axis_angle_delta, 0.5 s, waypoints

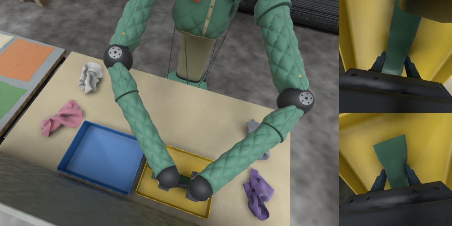R 970 95 19, -1 0 -100, -100 2 1, 50. L 971 221 19, 0 0 -100, -100 2 0, 50. Base. Camera 988 84 847, -39 -9 -92, -31 95 4

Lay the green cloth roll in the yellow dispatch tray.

right position: 0.2 -0.1 -0.1; rotation: -0.31 -0.08 -0.95 0.4; gripper: 6.2
left position: 0.2 0.0 -0.2; gripper: 6.2
base: 0.0 0.0 0.0
